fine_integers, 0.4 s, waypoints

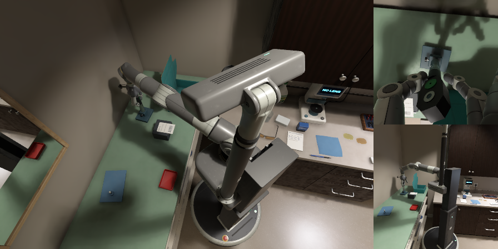R 807 164 1024, 0 0 -100, 67 -75 0, 35, tips 0 -30 176, 30 125 157, 0 28 179, -30 125 157. Base. Camera -179 373 2153, 46 -27 -85, -59 -80 -7
80714,16355,102431,-29339,-11190,-33,3453,0,-3026,17590,3034,12491,15684,0,2757,17855,-3034,12472,15692,0,0,0

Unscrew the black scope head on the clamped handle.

80638,16400,102396,-31349,1871,-5,3463,0,-3041,17585,3034,12443,15707,0,2769,17849,-3034,12451,15731,30,0,-4
